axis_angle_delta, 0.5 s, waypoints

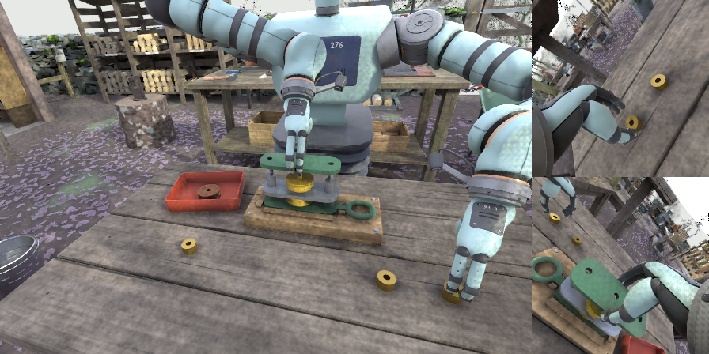R 467 -2 136, 0 0 -100, 100 -1 0, 53, tips 13 6 105, 18 71 105, 4 72 105. L 609 249 43, 0 0 -100, -96 29 0, 39, tips 13 -13 104, 18 -65 105, 3 -66 105. Base. Camera 932 79 377, -82 -27 -50, -28 96 -7

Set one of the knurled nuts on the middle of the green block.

right position: 0.1 0.0 -0.9; rotation: 0.72 -0.46 -0.52 1.4; gripper: 3.9; thumb: 0.1 2.4 -0.3; index: 0.0 -1.6 -0.1; middle: 0.0 -0.9 -0.1
left position: 0.2 0.2 -2.8; rotation: -0.05 0.16 -0.99 0.5; gripper: 2.9; thumb: 0.0 -1.0 -0.1; index: 0.0 0.6 0.0; middle: 0.0 0.4 0.0
base: 0.0 0.0 0.0
